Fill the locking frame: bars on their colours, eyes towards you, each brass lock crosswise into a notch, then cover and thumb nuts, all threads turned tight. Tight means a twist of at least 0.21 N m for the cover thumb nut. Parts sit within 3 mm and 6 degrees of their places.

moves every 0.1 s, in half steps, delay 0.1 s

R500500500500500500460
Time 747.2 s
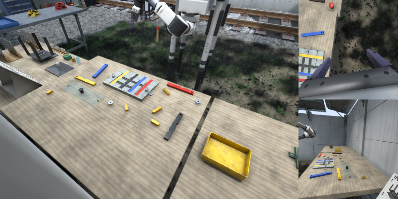C544 R471587536467593514521493598110e540566460

R494506495500496500460
R482514486500492503460
R465528471499482506500
R447542458500470510460
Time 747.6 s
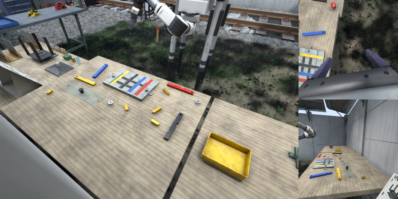C544 R468590533465593512515493599090e541567460

R433554446500458513460
R425560439497452515472
R420562436494448515500e485506504
R418562434492444516500e473504511
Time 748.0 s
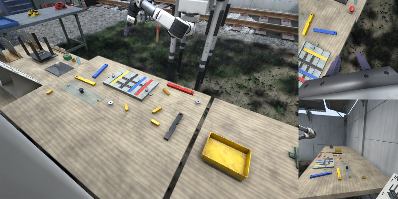C544 R453602521455589497483495598048e540569459

R417564435492442516500e462502517
R420562436489440516500e451498525
R421562437487440515500e439504532
R421560437485442514500
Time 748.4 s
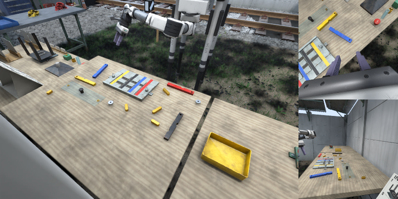C544 R436615508453583471444497583048e531569464

R421560437486444511500
R422560439486444511500
R425562442485448509500
R426562444485450507500
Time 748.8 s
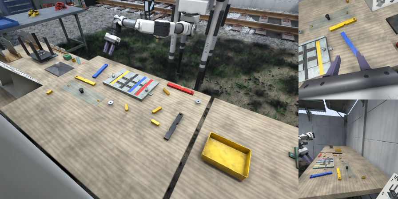C544 R420628495464576447417499556048e515575474

R438560452486458505500
R452558464489466506500
R470548478492476503500
R484538489496486501500
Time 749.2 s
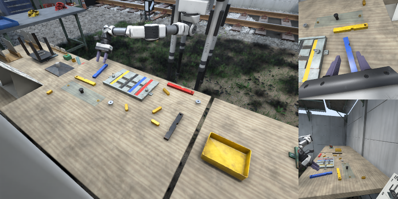C544 R410640487477571434406500533048e503584485

R495522496498494501500
R500510500498498501500
hold
hold
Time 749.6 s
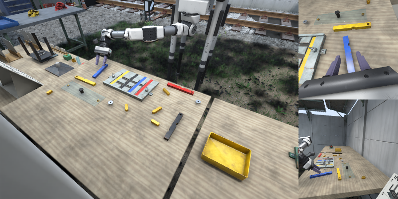C544 R409643487479570432405500530048e501586486

hold
R498510494
R497522487
R497534480502498499500
R496534478
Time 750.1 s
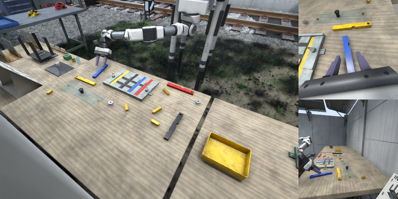C544 R409646485479570432405500530048e501588486

R495528484
R497518490
hold
hold
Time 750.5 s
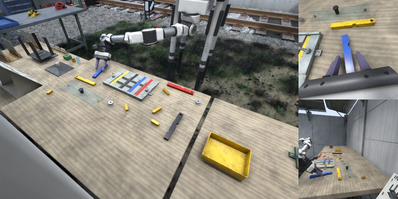C544 R408651482479571433404500529048e501590486

R500500500
R500500500500500500460
R500500500500500500460
R500500500500500500460
R500500500500500500460
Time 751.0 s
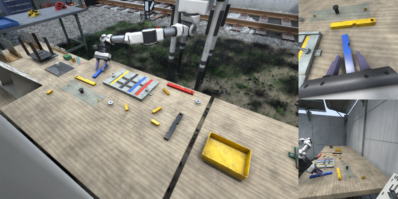C544 R408651482479571432404500529033e501590486

hold
hold
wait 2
R500488500
R500472500
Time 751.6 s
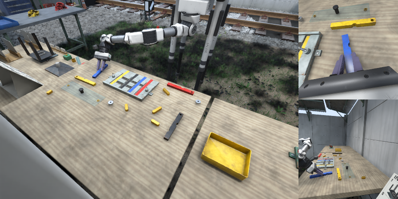C544 R408651482480571433404501530024e501590486

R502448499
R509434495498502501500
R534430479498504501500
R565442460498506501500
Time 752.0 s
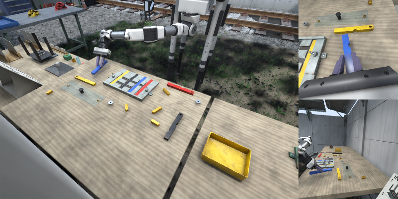C544 R411639480478571433405500531024e505583482

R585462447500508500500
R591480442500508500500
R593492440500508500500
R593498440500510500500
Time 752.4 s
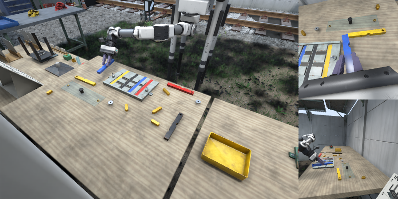C544 R428634469474570434407500537024e523577466

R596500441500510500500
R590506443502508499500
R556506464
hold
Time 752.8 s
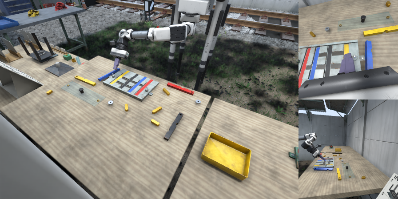C544 R445634458470571436409499542000e543574457

hold
R490502510498504497540
R482502519497508492540
R465502533493514485540
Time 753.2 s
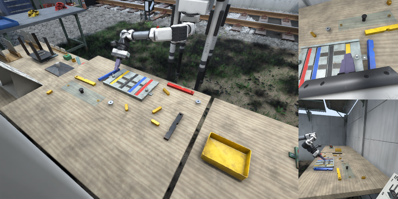C544 R444634460470571436411502545000e541574458

R453504544488518479540
R448508550485522474535
R450512549485522474500
R455520543486520478500
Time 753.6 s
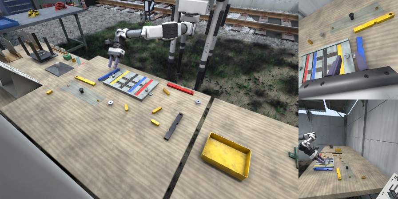C544 R434636469472569434420522556048e526573465

R463524534488518481500
R477526523490512487500
R490524510495506494500
R498516504
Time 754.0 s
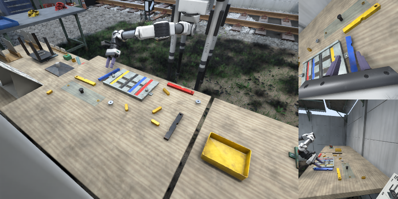C544 R428641475473567431428533561048e519576470

R500506500500502500500
R500500500
hold
hold
R497510492502500499486
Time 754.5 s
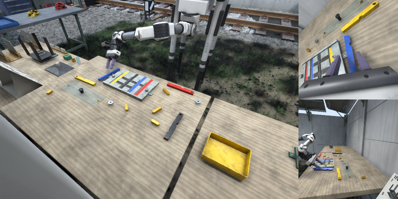C544 R428642475473567431429533561048e519576470

R495520486500498497500
R492530481
R492532481
R495526484
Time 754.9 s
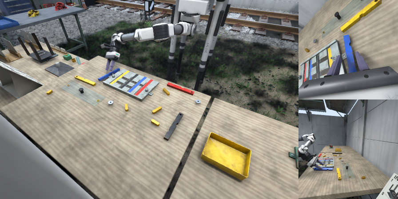C544 R427647472474568431428534561034e518579470

R497518490
hold
R499504498
hold
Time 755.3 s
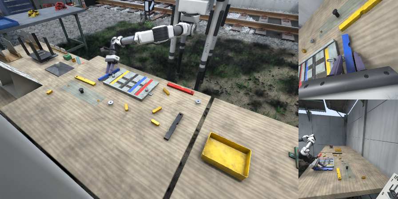C544 R426650470474568431428534561034e518581470

R500500500500500500466
hold
hold
hold
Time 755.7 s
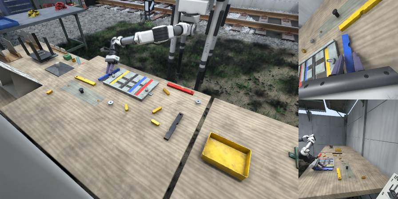C544 R426650470474568431428534561024e518581470

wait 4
R500486500
R500470500
R502448499501500502500
R511434494502498503500
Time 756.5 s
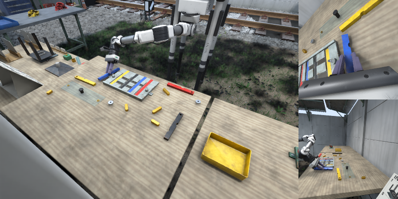C544 R426646470474568432429534561024e519578470

R537436476505496506500
R567448458507496509500
R587468445507494512500
R594482442508492514500e607478452
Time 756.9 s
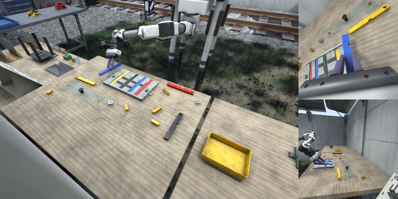C544 R436635464472570434426527561024e534571462

R595494444510492513500e614484457
R595496444511492514500e619490464
R597498442511492514500e624498470
R596498441511492514500e625502479
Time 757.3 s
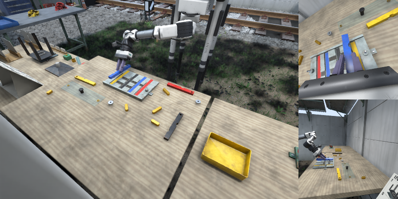C544 R455634452468571438420515558024e558569454

R593504443508492514500e621506487
R586512448507494512500e612512494
R571526458507494509500e592520497
R552534470506496508500e563526499
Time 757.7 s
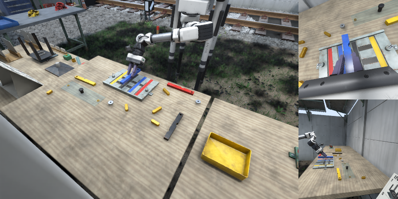C544 R474636440464572441416504555024e582572452

R529534485e530522499
R512526496500498503500
R501514502
hold
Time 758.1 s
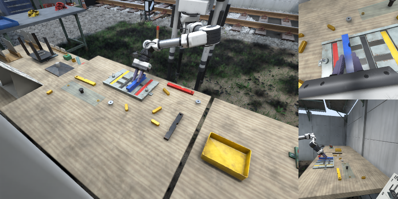C544 R479643437463572441415500553024e586576451

hold
R500496500
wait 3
R501500502
R501506502
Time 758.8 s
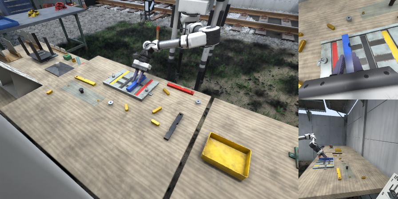C544 R479643437463572441415500553024e586576451

R501510502
R500508500
R500508500
R500508500
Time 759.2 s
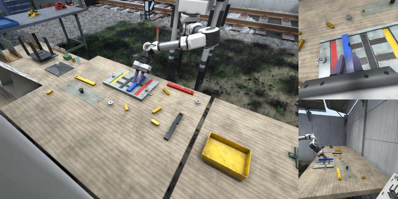C544 R479646437463572441415500553024e585578451

R501508502
R501506502
R501506502
R500502500
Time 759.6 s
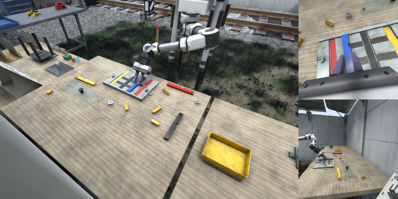C544 R479647437463572441415500553024e585579451

hold
hold
R500502500500500500510
R500500500500500500507
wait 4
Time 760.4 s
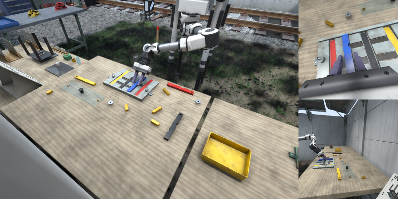C544 R479647437463572441415500553031e585579451

hold
hold
R500486500
R502470496
R512454486
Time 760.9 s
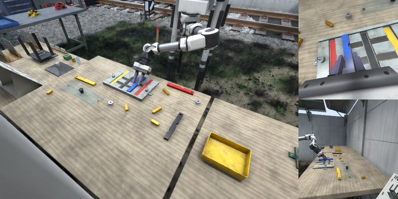C544 R479646437463572441415500553031e586578451

R524446469500500500517e534462514
R541456442e559470517
R557474420498500501500e572482520
R566490408e576492522
